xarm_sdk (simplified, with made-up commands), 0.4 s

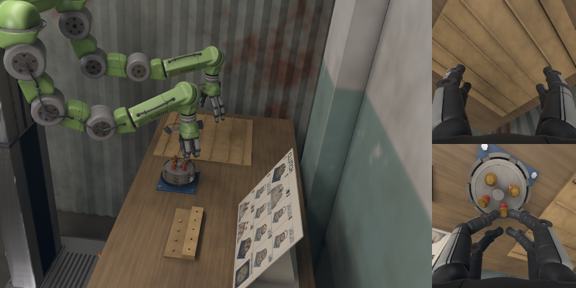R 558 11 103, 9 4 -100, -44 90 0, 15, tips 18 -15 146, 18 15 146, -18 11 146, -18 -9 146. L 593 342 122, 0 0 -100, -71 71 0, 126, tips 18 76 146, 18 -76 146, -18 -71 147, -18 72 147. Base. Camera 716 -1354 975, -4 86 -51, 99 9 8
right.set_servo_cartesian([558.1, 10.5, 103.0, -179.9, 5.5, -153.7])
right.set_gripper_position(99)
right.move_thumb(17.9, -15.4, 146.3)
right.move_index(18.4, 15.3, 146.5)
right.move_middle(-18.4, 10.6, 146.1)
right.move_ring(-18.4, -9.0, 146.2)
left.set_servo_cartesian([593.0, 342.0, 121.5, -179.9, -0.2, -134.8])
left.set_gripper_position(850)
left.move_thumb(18.4, 76.2, 146.0)
left.move_index(18.4, -75.5, 146.2)
left.move_middle(-18.4, -71.4, 146.7)
left.move_ring(-18.4, 71.5, 146.6)
base.move(0.0, 0.0, 0.0)

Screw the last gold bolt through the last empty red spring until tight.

right.set_servo_cartesian([545.6, 20.6, 103.5, -179.9, 5.3, -100.5])
right.set_gripper_position(101)
right.move_thumb(18.0, -15.3, 146.3)
right.move_index(18.4, 15.3, 146.4)
right.move_middle(-18.4, 14.7, 146.1)
right.move_ring(-18.4, -15.1, 146.2)
left.set_servo_cartesian([593.0, 341.8, 121.5, -180.0, -0.1, -134.8])
left.move_thumb(18.4, 75.7, 146.0)
left.move_index(18.4, -76.3, 145.7)
left.move_middle(-18.4, -71.1, 146.8)
left.move_ring(-18.4, 71.9, 146.7)
base.move(0.1, 0.0, 0.0)
